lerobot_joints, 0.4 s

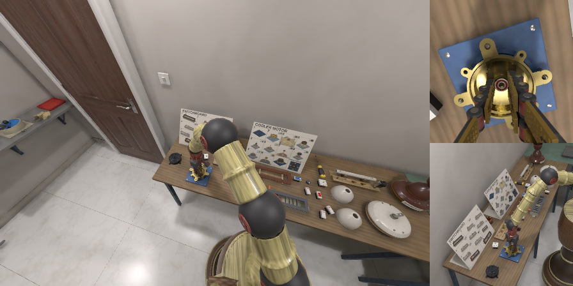R joints -34 43 14 91 0 32 -30, 548 346 41, 0 0 -100, -89 45 0, 19. Torso joints 271. Base. Camera 54 201 958, 64 4 -77, 7 -100 0
{"j1.pos": -33.6, "j2.pos": 43.1, "j3.pos": 14.4, "j4.pos": 90.5, "j5.pos": 0.2, "j6.pos": 31.8, "j7.pos": -29.5, "grip.pos": 15, "t1.pos": 271.0, "forward.pos": 0.0, "left.pos": 0.0, "turn_left.pos": 0.0}

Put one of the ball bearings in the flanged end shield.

{"j1.pos": -33.6, "j2.pos": 43.4, "j3.pos": 14.5, "j4.pos": 90.2, "j5.pos": 0.1, "j6.pos": 31.8, "j7.pos": -29.5, "grip.pos": 22, "t1.pos": 270.8, "forward.pos": 0.1, "left.pos": -0.1, "turn_left.pos": 0.0}
